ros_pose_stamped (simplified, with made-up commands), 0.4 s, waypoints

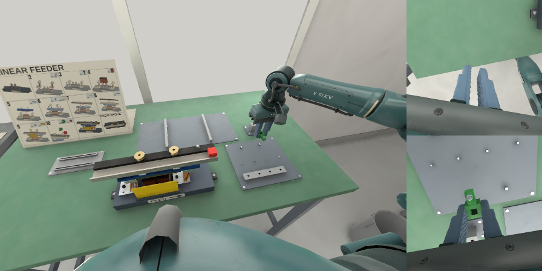R 476 -307 81, 0 0 -100, -1 100 0, 21. L 331 411 235, 0 0 -100, -43 -90 0, 11. Base. Head -11 45. Camera 109 -16 486, 69 -14 -71, -19 -98 0
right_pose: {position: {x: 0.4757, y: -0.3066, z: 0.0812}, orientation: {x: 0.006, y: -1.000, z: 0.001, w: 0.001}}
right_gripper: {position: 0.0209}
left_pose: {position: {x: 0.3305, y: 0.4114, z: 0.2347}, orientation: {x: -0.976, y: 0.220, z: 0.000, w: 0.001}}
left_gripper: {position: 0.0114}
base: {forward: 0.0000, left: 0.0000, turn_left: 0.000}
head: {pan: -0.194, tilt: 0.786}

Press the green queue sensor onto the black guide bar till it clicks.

right_pose: {position: {x: 0.4388, y: -0.1825, z: 0.1683}, orientation: {x: 0.007, y: -1.000, z: 0.001, w: 0.002}}
right_gripper: {position: 0.0111}
left_pose: {position: {x: 0.3307, y: 0.4114, z: 0.2349}, orientation: {x: -0.976, y: 0.220, z: 0.000, w: 0.000}}
base: {forward: 0.0001, left: 0.0000, turn_left: 0.000}
